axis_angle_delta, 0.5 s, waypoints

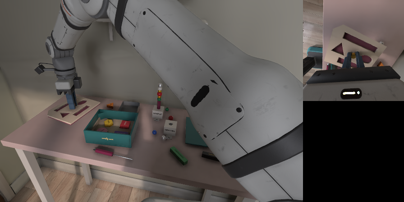R 518 515 109, 0 1 -100, 98 20 0, 14. Base. Camera -28 170 468, 86 5 -50, 8 -100 4

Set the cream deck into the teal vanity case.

position: -0.4 -6.6 2.8; rotation: 0.00 0.01 -1.00 38.0; gripper: 1.0
base: 0.0 0.0 0.0
